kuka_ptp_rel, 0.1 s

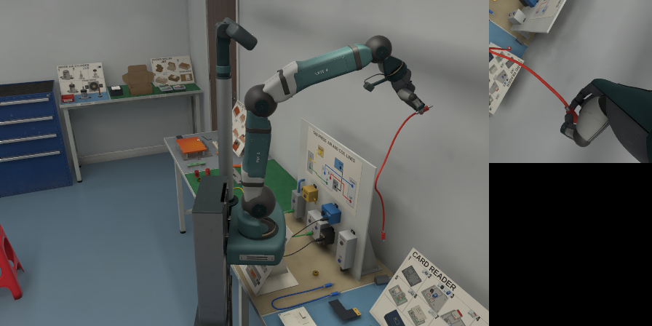R joints -3 -6 77 64 -89, 540 -4 1653, 59 -57 -58, 38 82 -43, 1, tips 17 35 105, 18 58 108, 7 46 62. Torso joints 859. Base. Camera 61 -1189 2063, -4 90 -44, 100 4 0

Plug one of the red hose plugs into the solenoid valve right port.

PTP_REL {A1 -2.78, A2 -0.31, A3 -0.22, A4 1.57, A5 -0.16}
GRIP(0.0)
